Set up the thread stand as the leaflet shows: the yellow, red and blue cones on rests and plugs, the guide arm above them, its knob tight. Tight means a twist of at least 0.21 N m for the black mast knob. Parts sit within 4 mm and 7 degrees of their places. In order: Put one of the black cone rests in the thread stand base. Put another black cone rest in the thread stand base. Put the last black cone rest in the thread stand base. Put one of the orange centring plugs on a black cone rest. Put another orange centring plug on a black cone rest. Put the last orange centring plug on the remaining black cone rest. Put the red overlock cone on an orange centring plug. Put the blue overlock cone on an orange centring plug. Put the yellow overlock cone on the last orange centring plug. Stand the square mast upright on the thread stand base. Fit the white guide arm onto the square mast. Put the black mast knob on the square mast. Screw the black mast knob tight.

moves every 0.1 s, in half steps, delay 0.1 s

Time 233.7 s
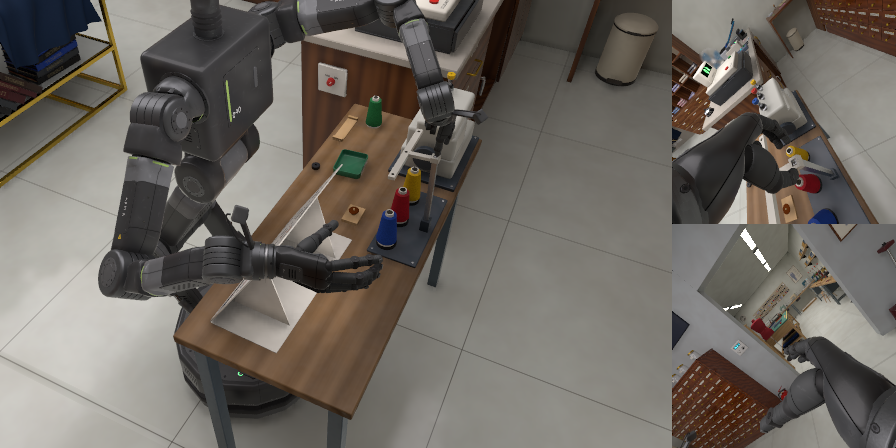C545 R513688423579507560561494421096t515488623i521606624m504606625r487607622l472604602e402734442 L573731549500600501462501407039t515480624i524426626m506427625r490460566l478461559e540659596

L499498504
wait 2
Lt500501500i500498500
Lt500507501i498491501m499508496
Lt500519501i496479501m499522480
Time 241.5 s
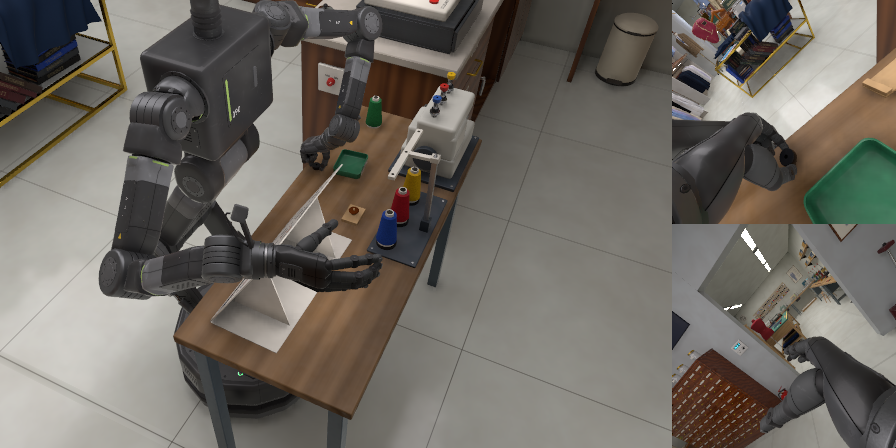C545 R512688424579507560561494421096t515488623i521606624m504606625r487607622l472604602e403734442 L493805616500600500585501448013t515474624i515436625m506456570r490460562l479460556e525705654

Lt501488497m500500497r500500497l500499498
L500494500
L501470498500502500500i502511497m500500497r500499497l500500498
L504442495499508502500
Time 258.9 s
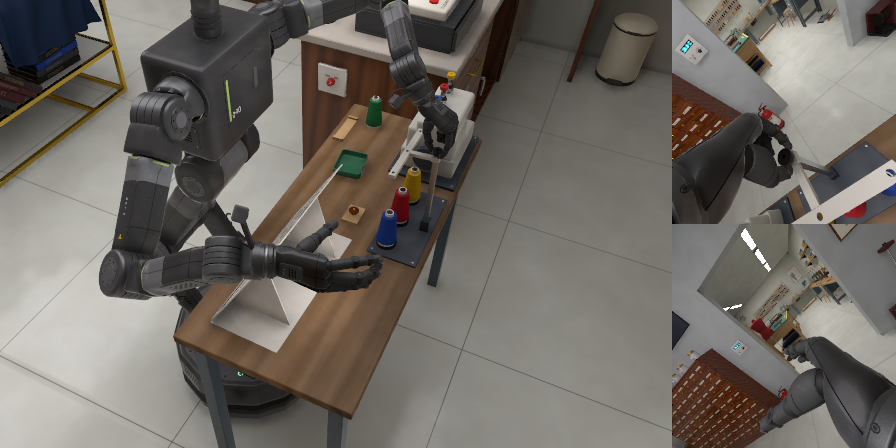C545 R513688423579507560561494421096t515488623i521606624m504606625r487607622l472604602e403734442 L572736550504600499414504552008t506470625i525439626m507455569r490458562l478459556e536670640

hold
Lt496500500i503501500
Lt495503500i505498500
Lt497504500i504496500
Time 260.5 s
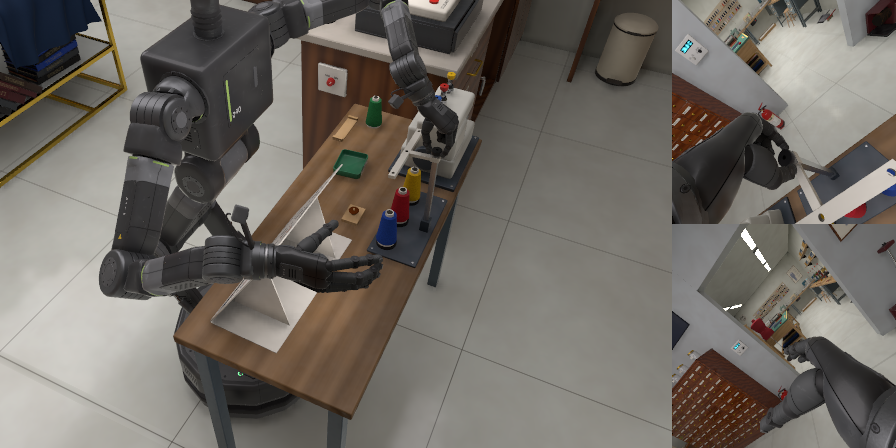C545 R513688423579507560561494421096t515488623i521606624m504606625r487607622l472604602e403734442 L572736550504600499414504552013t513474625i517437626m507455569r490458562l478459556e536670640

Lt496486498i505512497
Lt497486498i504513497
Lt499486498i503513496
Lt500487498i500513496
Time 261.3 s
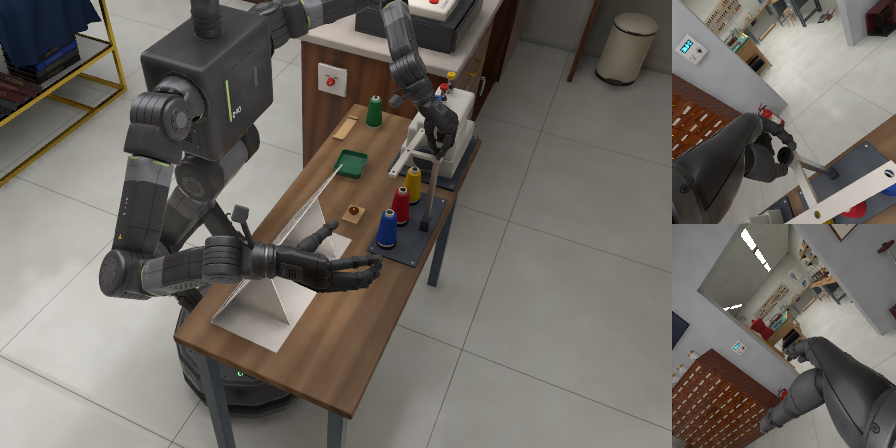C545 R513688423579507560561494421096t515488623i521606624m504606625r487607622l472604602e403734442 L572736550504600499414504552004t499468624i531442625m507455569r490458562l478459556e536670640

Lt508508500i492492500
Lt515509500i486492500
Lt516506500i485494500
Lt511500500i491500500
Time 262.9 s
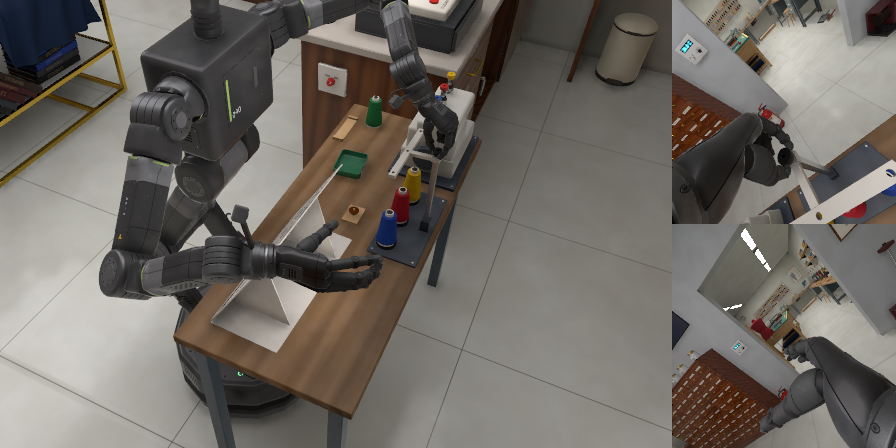C545 R513688423579507560561494421096t515488623i521606624m504606625r487607622l472604602e403734442 L572737550504600499414504552006t504468624i527440625m507455569r490458562l478459556e536670640

Lt496500500i503500500
Lt495503500i504498500
Lt498504500i502497500
Lt505507500i496493500
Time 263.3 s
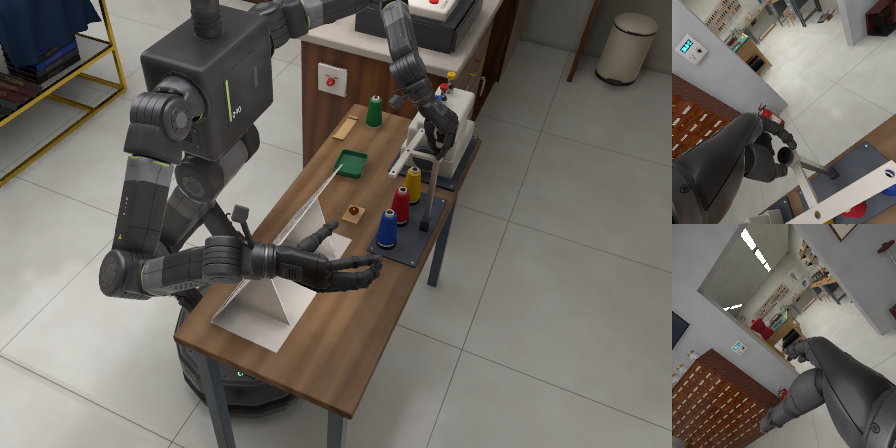C545 R513688423579507560561494421096t515488623i521606624m504606625r487607622l472604602e403734442 L572737550504600499414504552006t498469624i532440625m507455569r490458562l478459556e536670640

Lt513508500i488492500
Lt517507500i484493500
Lt513503500i488498500
Lt507496499i494505499
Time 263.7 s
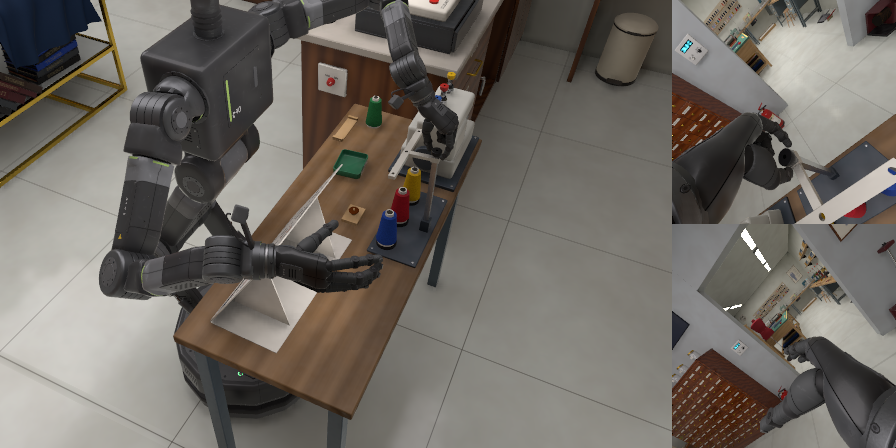C545 R513688423579507560561494421096t515488623i521606624m504606625r487607622l472604602e403734442 L572737550504600499414504552018t513477625i518432626m507455569r490458562l478459556e536670640

Lt503490498i500511498
Lt501487498i502513498
Lt498490498
Lt497490498i502511497
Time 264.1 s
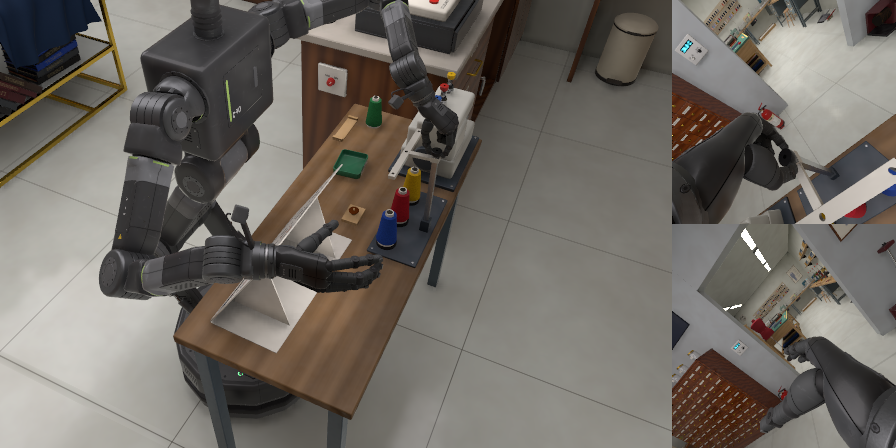C545 R513688423579507560561494421096t515488623i521606624m504606625r487607622l472604602e403734442 L572737550504600499414504552013t517473624i516436626m507455569r490458562l478459556e536670640

Lt496489498i503511497
Lt495489498i504511497
Lt495487498i505512497
Lt496486498i505513497
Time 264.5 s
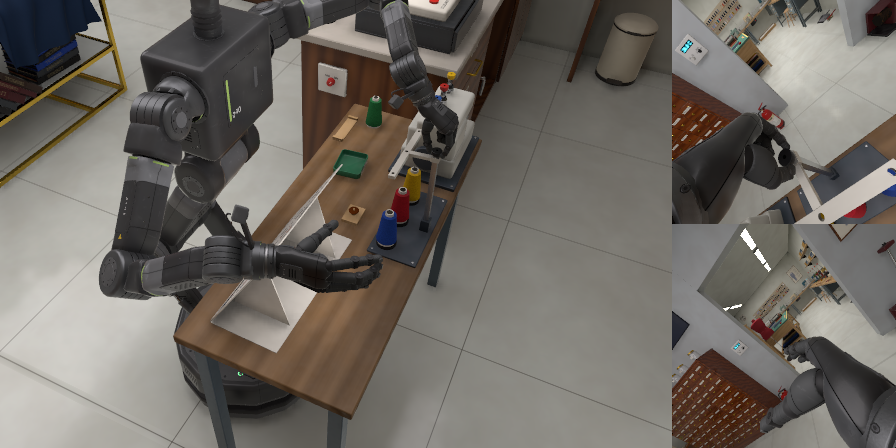C545 R513688423579507560561494421096t515488623i521606624m504606625r487607622l472604602e403734442 L572737550504600499414504552012t511473625i519436626m507455569r490458562l478459556e536670640

Lt497486498i504514496
Lt499486498
Lt501487499i500513497
Lt496499500i503502500
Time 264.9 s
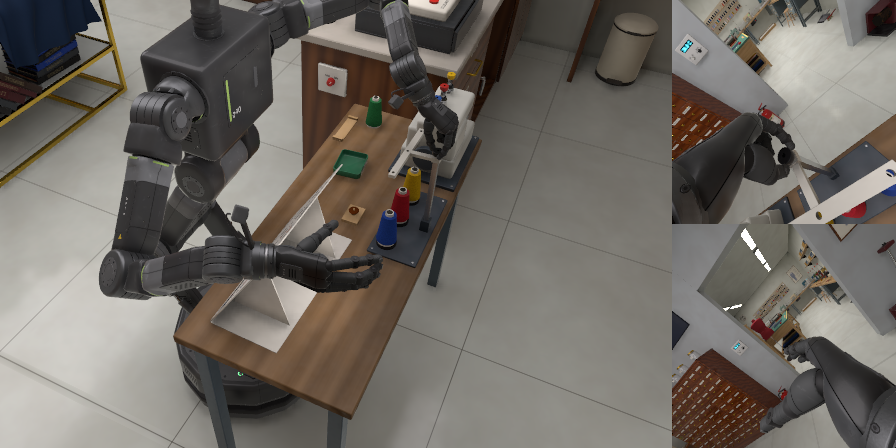C545 R513688423579507560561494421096t515488623i521606624m504606625r487607622l472604602e403734442 L572737550504600499414504552004t502467624i528441625m507455569r490458562l478459556e536670640

Lt495502500i504499500
Lt496503500i503497500
Lt502506500i499494500
Lt510508500i491492500
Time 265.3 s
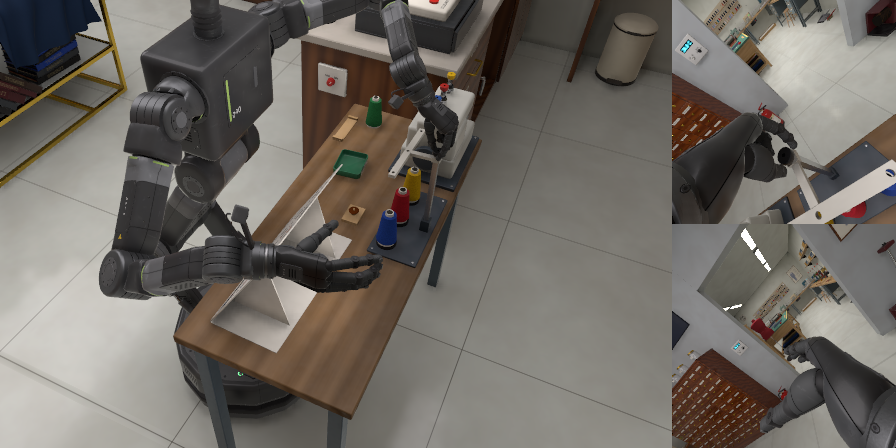C545 R513688423579507560561494421096t515488623i521606624m504606625r487607622l472604602e403734442 L572737550504600499414504552007t498469625i532440626m507455569r490458562l478459556e536670640

Lt516508500i485492500
Lt515506500i486495500
Lt509499499i492502499
Lt504492499i498508499
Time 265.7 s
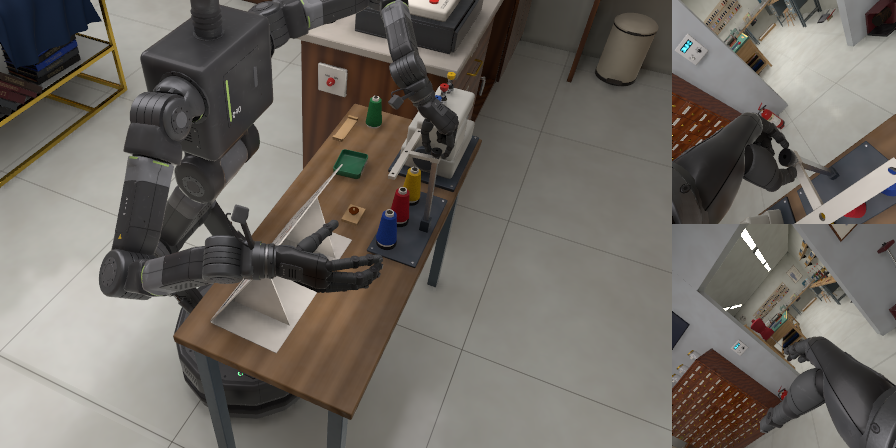C545 R513688423579507560561494421096t515488623i521606624m504606625r487607622l472604602e403734442 L572737550504600499414504552018t516477625i515432626m507455569r490458562l478459556e536670640

Lt501487498i501513498
Lt498489498i501512498
Li502511497
Lt497490498i503511497
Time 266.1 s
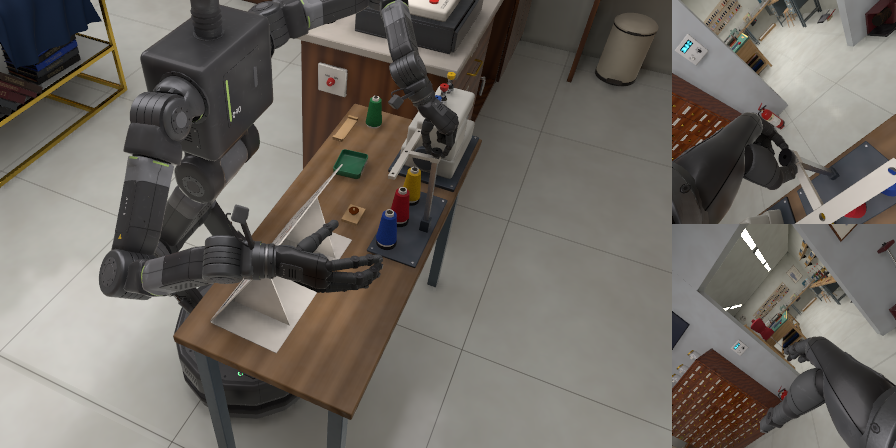C545 R513688423579507560561494421096t515488623i521606624m504606625r487607622l472604602e403734442 L572737550504600499414504552013t515473624i515436626m507455569r490458562l478459556e536670640

Lt496489498i504511497
Lt495488498i505512497
Lt495487498i505512497
Lt497486498i505513497
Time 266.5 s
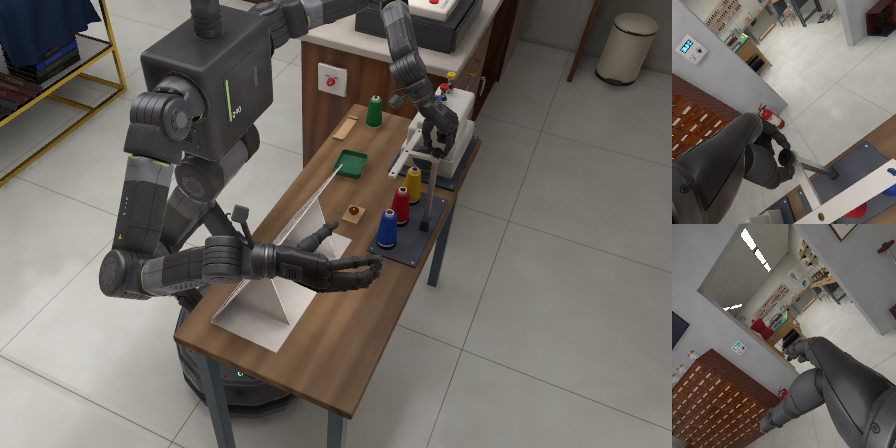C545 R513688423579507560561494421096t515488623i521606624m504606625r487607622l472604602e403734442 L572737550504600499414504552012t510472625i521437626m507455569r490458562l478459556e536670640

Lt498485498i502513496
Li500513497
Lt496497500i503503500
Lt496501500i505500500
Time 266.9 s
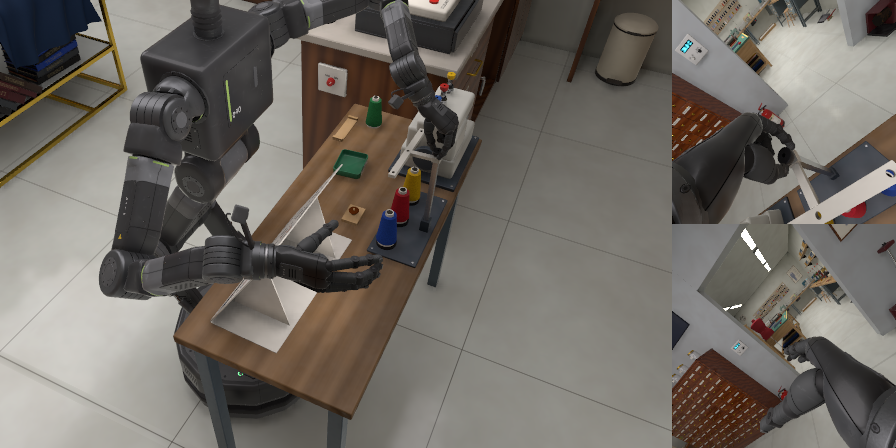C545 R513688423579507560561494421096t515488623i521606624m504606625r487607622l472604602e403734442 L572737550504600499414504552004t501467624i528441626m507455569r490458562l478459556e536670640

Lt496502500i505498499
Lt499504500i501496500
Lt506508500i494493500
Lt514509500i487492500
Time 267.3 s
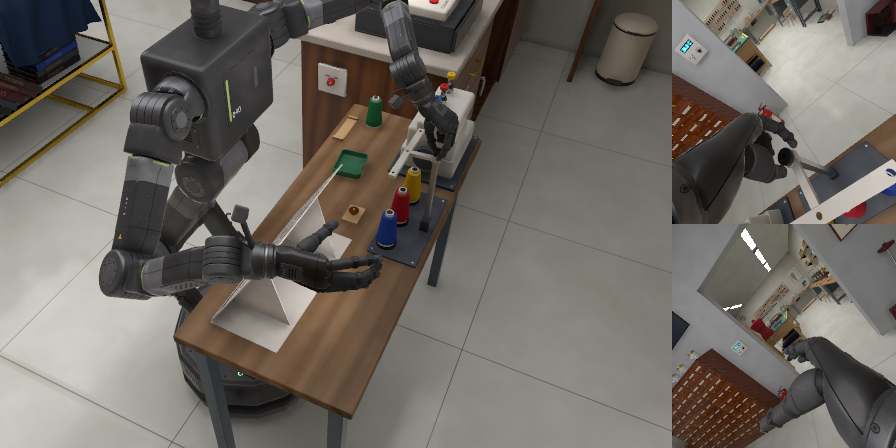C545 R513688423579507560561494421096t515488623i521606624m504606625r487607622l472604602e403734442 L572737550504600499414504552008t499470624i532439626m507455569r490458562l478459556e536670640

Lt517507500i484494500
Lt512501500i489499500
Lt506494499i496506499
Lt502489498i501512498
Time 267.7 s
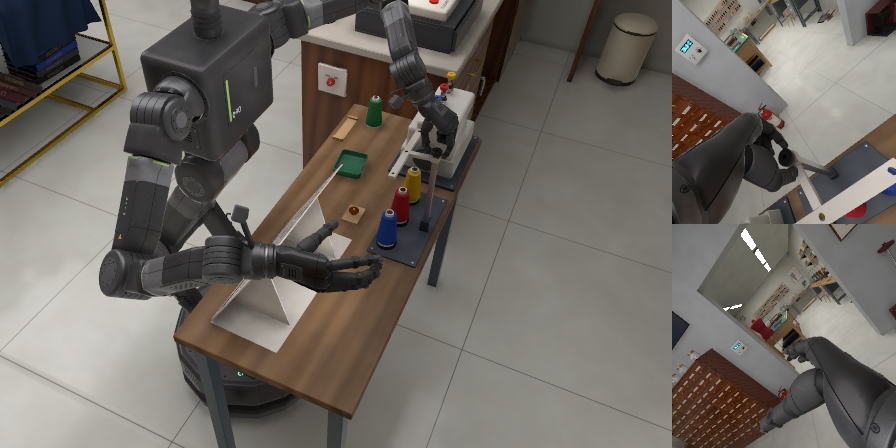C545 R513688423579507560561494421096t515488623i521606624m504606625r487607622l472604602e403734442 L572737550504600499414504552016t517475624i515434626m507455569r490458562l478459556e536670640

Lt501488498i502513498
Lt497490498
Lt497490498i502511497
Lt496489498i503511497
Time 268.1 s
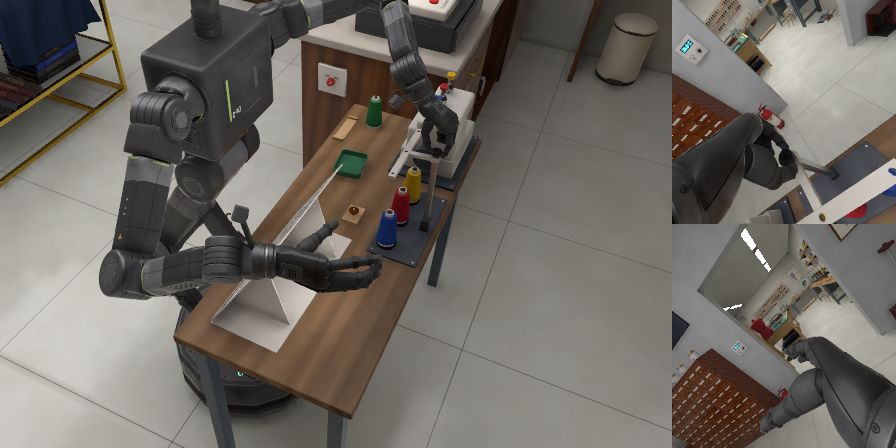C545 R513688423579507560561494421096t515488623i521606624m504606625r487607622l472604602e403734442 L572737550504600499414504552013t515473624i516436626m507455569r490458562l478459556e536670640

Lt495488498i504511497
Lt495487498i505512497
Lt496486498i505513497
Lt498486498i504514496
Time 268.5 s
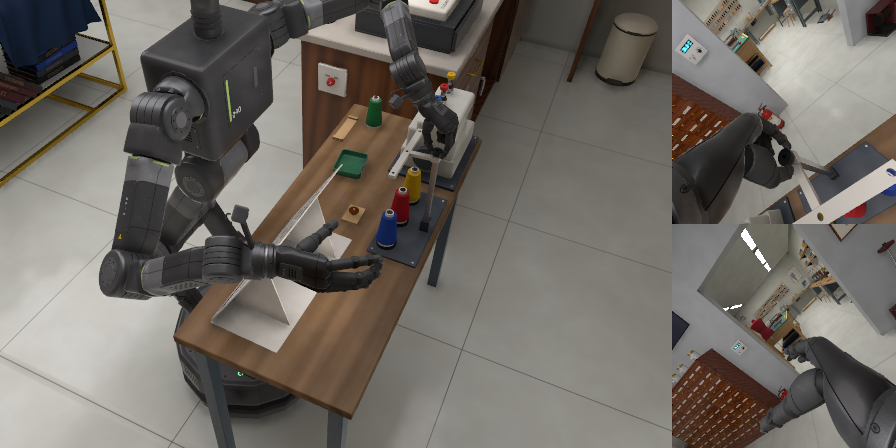C545 R513688423579507560561494421096t515488623i521606624m504606625r487607622l472604602e403734442 L572737550504600499414504552011t508472625i522437626m507455569r490458562l478459556e536670640

Lt499486498i501513496
Lt501487498i499512496
Lt496499500i503501500
Lt495503500i504498500
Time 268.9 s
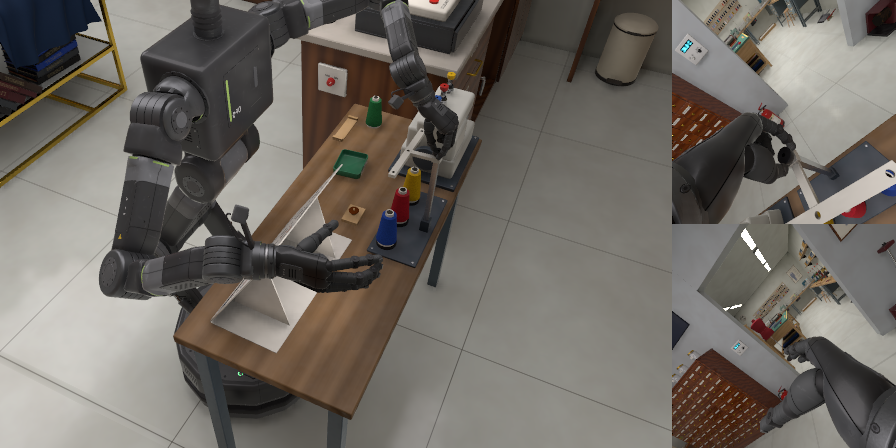C545 R513688423579507560561494421096t515488623i521606624m504606625r487607622l472604602e403734442 L572737550504600499414504552003t502466624i529442625m507455569r490458562l478459556e536670640

Lt497504500i503496500
Lt503507500i497493500
Lt511509500i489492500
Lt516508500i484493500
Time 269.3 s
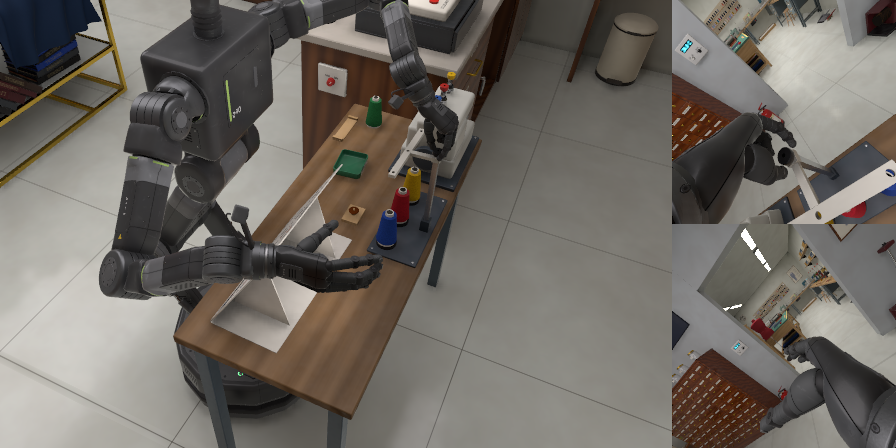C545 R513688423579507560561494421096t515488623i521606624m504606625r487607622l472604602e403734442 L572737550504600499414504552011t501472624i530437625m507455569r490458562l478459556e536670640

Lt514504500i487497500
Lt509497500i494503500
Lt503491499i499510499
Lt501487498i501513498
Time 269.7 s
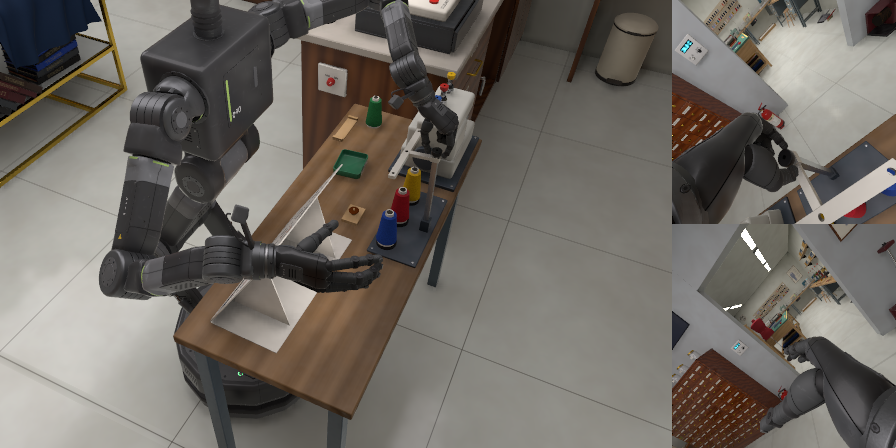C545 R513688423579507560561494421096t515488623i521606624m504606625r487607622l472604602e403734442 L572737550504600499414504552016t517475624i515434626m507455569r490458562l478459556e536670640

Lt498489498i502512497
Lt497490498
Lt496490498i503511497
Lt496489498i504511497
Lt495488498i505512497
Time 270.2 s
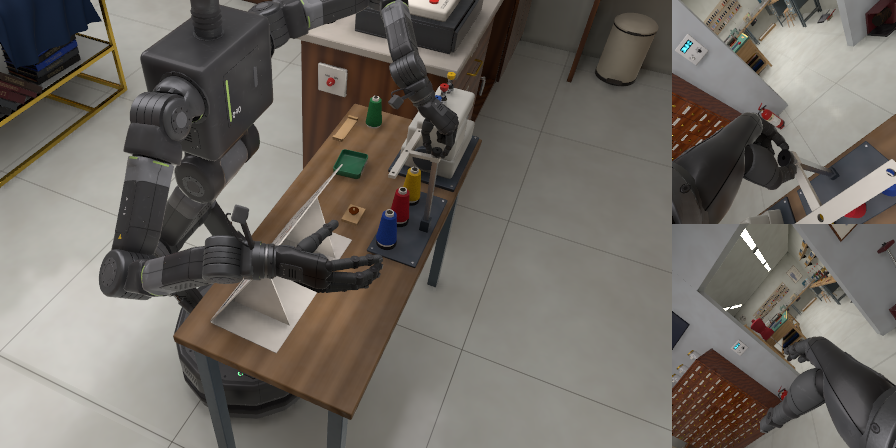C545 R513688423579507560561494421096t515488623i521606624m504606625r487607622l472604602e403734442 L572737550504600499414504552013t514473625i517436626m507455569r490458562l478459556e536670640

Lt496487498i505512497
Lt496487498i504512497
Lt498487498i503512497
Lt500488498i501511497
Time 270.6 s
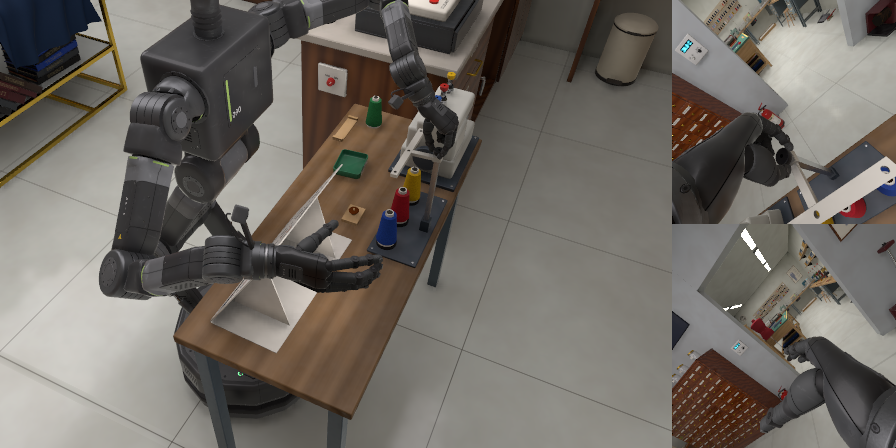C545 R513688423579507560561494421096t515488623i521606624m504606625r487607622l472604602e403734442 L572737550504600499414504552005t505468624i525442625m507455569r490458562l478459556e536670640

Lt496500500i504500500
Lt492507501i506492502
Lt492509501i507490502
Lt499508501i501492501
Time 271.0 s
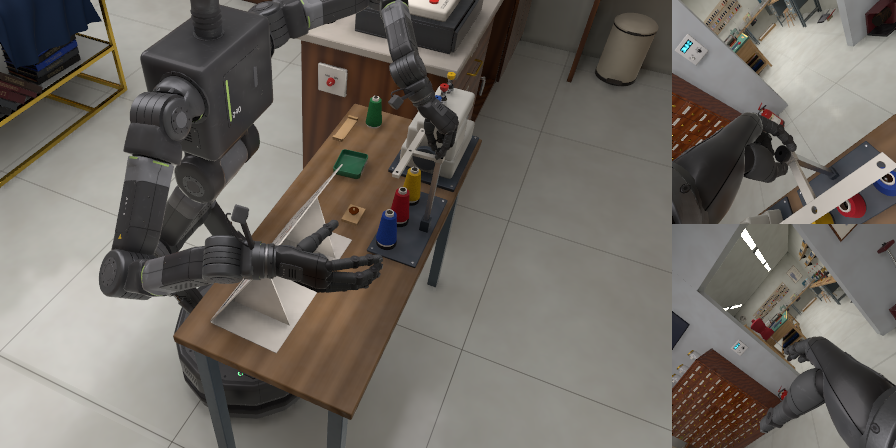C545 R513688423579507560561494421096t515488623i521606624m504606625r487607622l472604602e403734442 L572737550504600499414504552003t500467624i530442625m507455569r490458562l478459556e536670640

Lt508508500i493492500
Lt515508500i486492500
Lt516506500i485495500
Lt511500500i491500500
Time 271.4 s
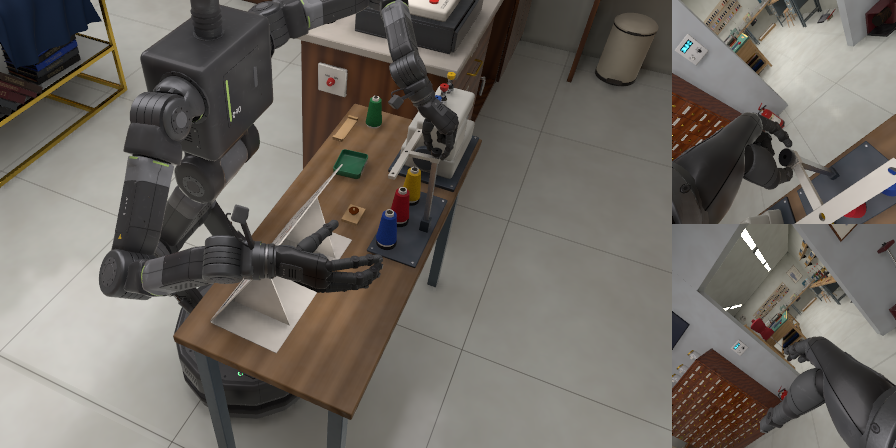C545 R513688423579507560561494421096t515488623i521606624m504606625r487607622l472604602e403734442 L572737550504600499414504552019t512477625i519432626m507455569r490458562l478459556e536670640

Lt505493499i497507499
Lt501488498i500512498
Lt498489498i501512498
Lt497490498
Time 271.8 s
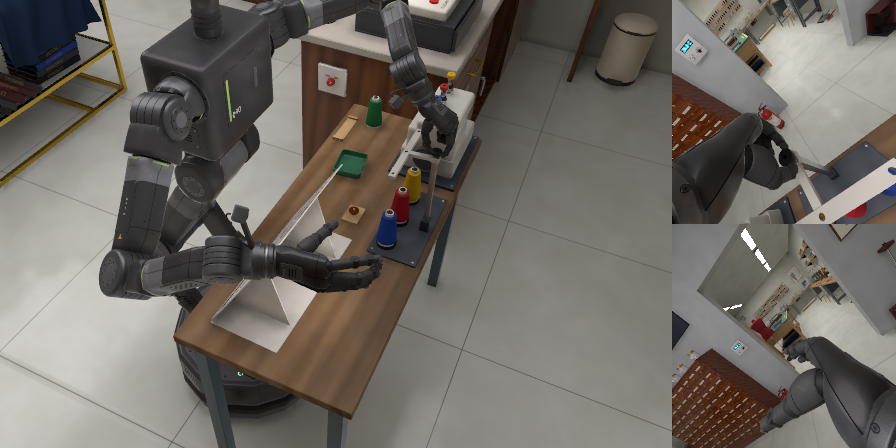C545 R513688423579507560561494421096t515488623i521606624m504606625r487607622l472604602e403734442 L572737550504600499414504552013t516473625i515436626m507455569r490458562l478459556e536670640

Lt497490498i503511497
L499500504t496489498i504511497
Lt496488498i505512497
Lt495487498i505512497
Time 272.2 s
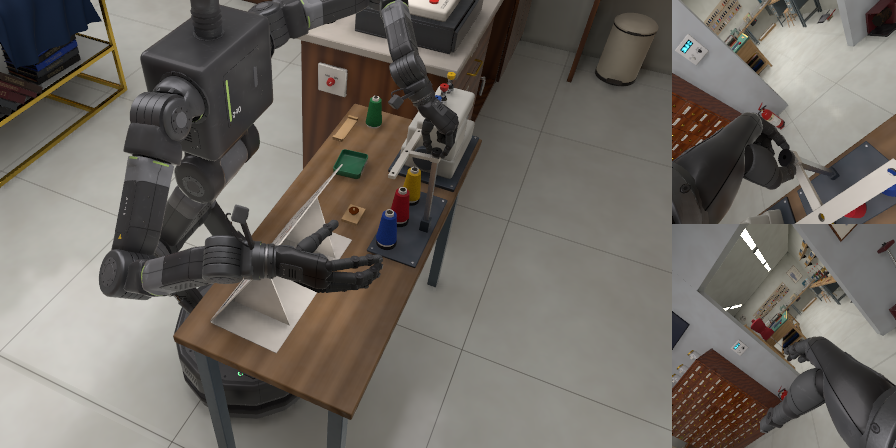C545 R513688423579507560561494421096t515488623i521606624m504606625r487607622l472604602e403734442 L572737550505600499414504551012t511473625i519437626m507455569r490458562l478459556e536670640

Lt497486498i505513497
Lt498486498i503513497
Lt500486498i501513497
Lt496497500i503503500
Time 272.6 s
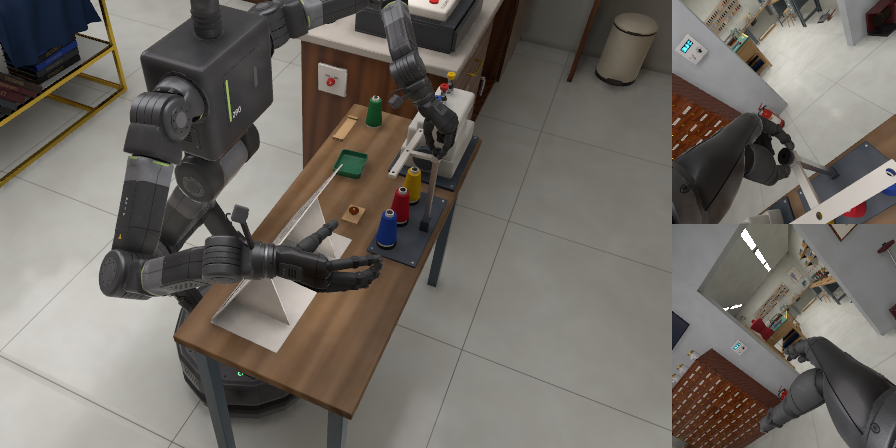C545 R513688423579507560561494421096t515488623i521606624m504606625r487607622l472604602e403734442 L572737550504600499414504552005t503468624i528441626m507455569r490458562l478459556e536670640

Lt496500500i504500500
Lt495502500i504497500
Lt499503500i502496500
Lt505507500i496493500
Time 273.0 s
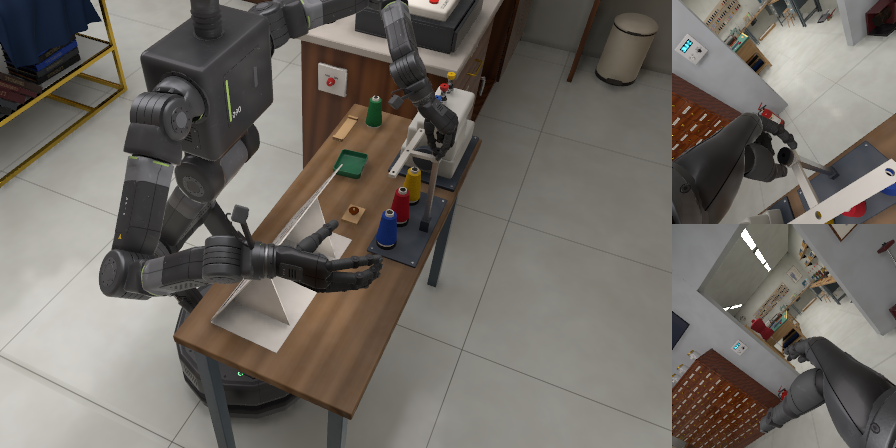C545 R513688423579507560561494421096t515488623i521606624m504606625r487607622l472604602e403734442 L572737550504600499414504552007t498469625i532440626m507455569r490458562l478459556e536670640

Lt513508500i488492500
Lt516507500i484493500
Lt513503499i488498499
Lt507496499i494505499
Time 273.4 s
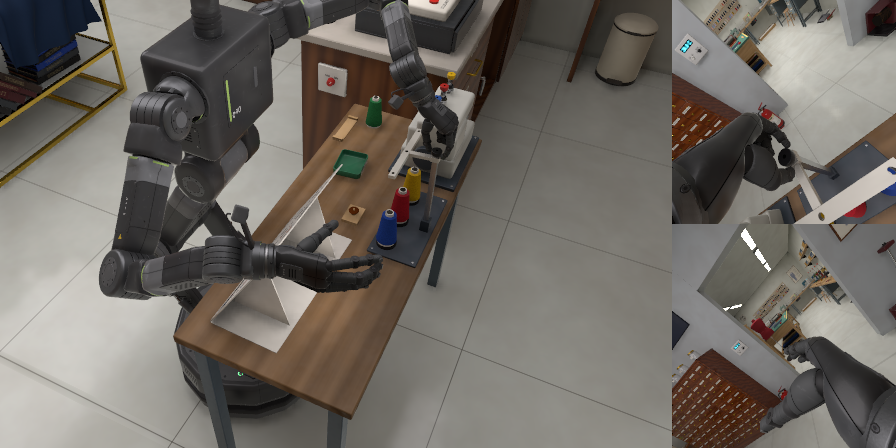C545 R513688423579507560561494421096t515488623i521606624m504606625r487607622l472604602e403734442 L572737550504600499414504552018t515477625i516432626m507455569r490458562l478459556e536670640

Lt503490498i500511498
Lt501488498i502513498
Lt498490498
Lt497490498i502511497
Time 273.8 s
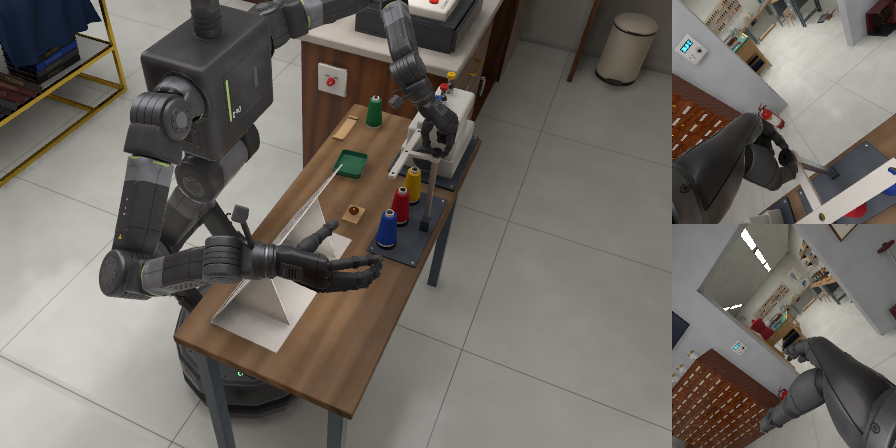C545 R513688423579507560561494421096t515488623i521606624m504606625r487607622l472604602e403734442 L572737550504600499414504552013t517473624i516436626m507455569r490458562l478459556e536670640

Lt496490498i503511497
Lt495489498i504512497
Lt495487498i505512497
Lt496486498i505513496
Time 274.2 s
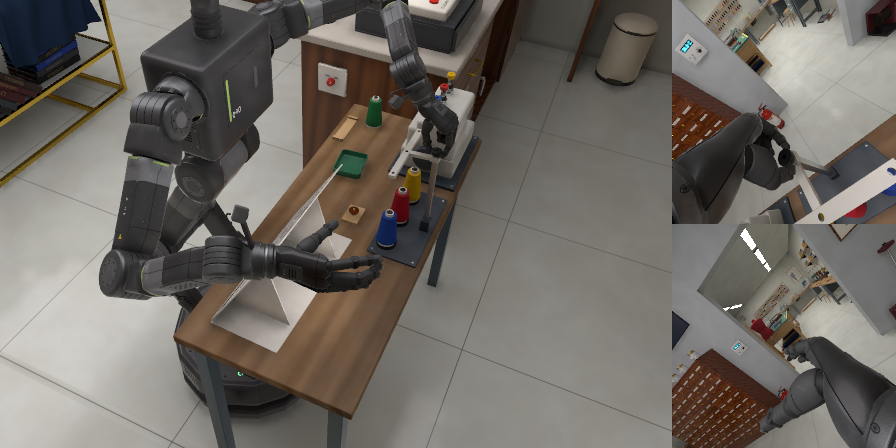C545 R513688423579507560561494421096t515488623i521606624m504606625r487607622l472604602e403734442 L572737550504600499414504552012t511473624i519437626m507455569r490458562l478459556e536670640

Lt497485498i504513496
Li502513497
Lt501487499i500513497
Lt496499500i503502500
